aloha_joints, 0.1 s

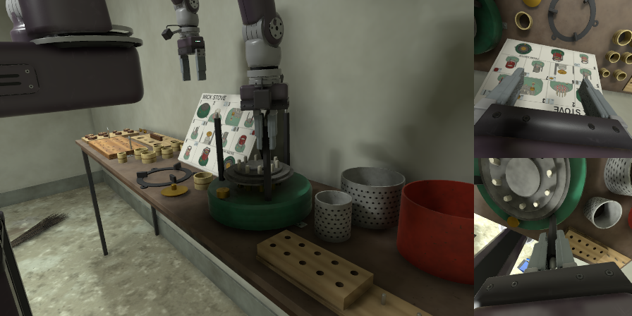R joints -5 16 56 90 0 18 145, 385 -160 198, 0 0 -100, 64 -77 0, 15. L joints 15 41 -10 105 0 43 -15, 477 296 338, 0 0 -100, 0 100 0, 94. Torso joints 878. Base. Camera -36 -625 352, 57 77 -28, 80 -60 -6
[0.254, 0.724, -0.170, 1.840, 0.008, 0.743, -0.259, 1.00, -0.089, 0.288, 0.972, 1.565, 0.002, 0.315, 2.537, 0.16, 0.878, 0.000, 0.000, 0.000]

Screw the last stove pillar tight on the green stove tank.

[0.254, 0.724, -0.172, 1.841, 0.008, 0.743, -0.259, 1.00, -0.089, 0.268, 1.008, 1.533, 0.000, 0.342, 2.705, 0.00, 0.878, 0.000, 0.000, 0.000]
